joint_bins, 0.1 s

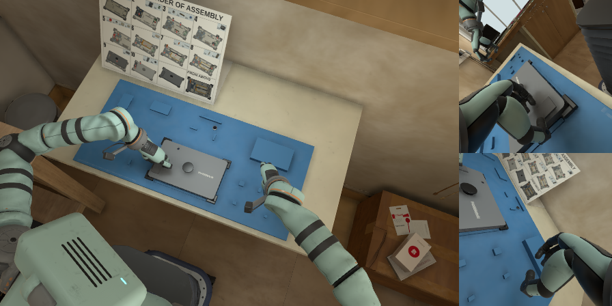R joints 101 90 -88 125 93 -56 56, 492 -228 96, 0 0 -100, 91 42 0, 14, tips 14 21 90, 14 58 92, 5 37 63. L joints 63 55 -44 112 117 -83 -3, 447 89 29, -1 0 -100, -1 100 0, 15, tips 14 -20 90, 14 -59 91, 6 -36 60. Torso joints 194. Base. Camera 197 -206 996, 35 10 -93, 36 -93 3

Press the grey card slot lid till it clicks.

128 128 128 128 128 128 128 45 128 128 128 128 128 128 128 128 128 128 128 128 128 128 128 128 44 128 127 128 128 128 128 128 128 128 128 128 128 128
